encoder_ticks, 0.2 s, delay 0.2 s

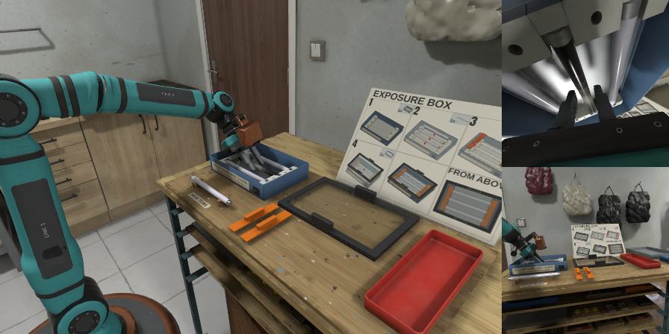R joints 27 -1 110 -40 67 111, 534 -391 45, -14 -59 -79, 86 -47 20, 29. Base. Camera -295 -733 498, 82 35 -46, 37 -93 -6
2357,2031,3299,1592,2810,3305,29,0,0,2048

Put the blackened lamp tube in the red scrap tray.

2357,2030,3300,1591,2806,3308,0,0,0,2048
